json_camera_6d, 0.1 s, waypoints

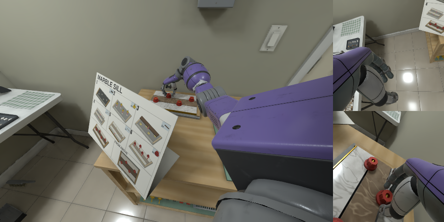R 16 -112 746, 0 75 66, -95 -20 23, 34, tips 14 22 124, 23 71 125, 6 71 125, -10 40 66. L -538 18 16, 14 94 30, 30 25 -92, 30, tips 15 -24 125, 23 -69 125, 6 -69 125, -10 -40 66. Base. Head -49 41. Camera 459, 0 -75 -66
{"right": {"position": [0.016, -0.112, 0.746], "rotation": [-0.310, 0.627, -0.715, -0.951, -0.204, 0.233], "gripper": 0.034, "thumb": [0.014, 0.022, 0.124], "index": [0.023, 0.071, 0.125], "middle": [0.006, 0.071, 0.125], "ring": [-0.010, 0.040, 0.066]}, "left": {"position": [-0.538, 0.018, 0.016], "rotation": [0.943, -0.220, 0.251, 0.303, 0.250, -0.920], "gripper": 0.030, "thumb": [0.015, -0.024, 0.125], "index": [0.023, -0.069, 0.125], "middle": [0.006, -0.069, 0.125], "ring": [-0.010, -0.040, 0.066]}, "base": [0.000, 0.000, 0.000], "head": [-0.847, 0.721]}

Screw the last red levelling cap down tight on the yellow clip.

{"right": {"position": [0.016, -0.110, 0.747], "rotation": [-0.375, 0.614, -0.694, -0.927, -0.248, 0.282], "gripper": 0.023, "thumb": [0.015, 0.024, 0.125], "index": [0.023, 0.070, 0.125], "middle": [0.006, 0.067, 0.125], "ring": [-0.010, 0.040, 0.065]}, "left": {"position": [-0.538, 0.017, 0.016], "rotation": [0.943, -0.219, 0.249, 0.300, 0.246, -0.922], "gripper": 0.030, "thumb": [0.015, -0.024, 0.125], "index": [0.023, -0.069, 0.125], "middle": [0.006, -0.069, 0.126], "ring": [-0.010, -0.040, 0.066]}, "base": [0.000, 0.000, 0.000], "head": [-0.845, 0.721]}
